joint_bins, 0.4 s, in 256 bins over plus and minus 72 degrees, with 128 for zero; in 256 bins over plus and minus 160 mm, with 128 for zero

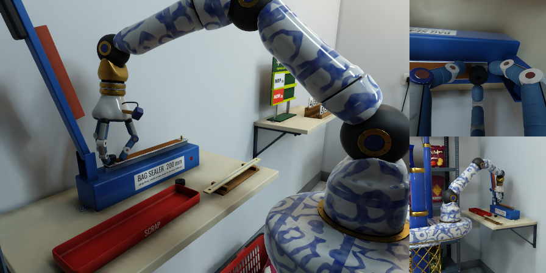R joints -8 40 19 73 -4 66 -41, 581 222 960, 0 16 -99, 42 90 14, 37, tips 0 -27 146, 23 13 146, -23 13 146. Torso joints 491. Base. Camera -2 558 1194, 61 -74 -29, -77 -64 -1

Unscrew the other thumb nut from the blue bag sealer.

118 127 112 128 140 128 196 67 128 128 128 128 128 128 128 128 128 128 128 128 128
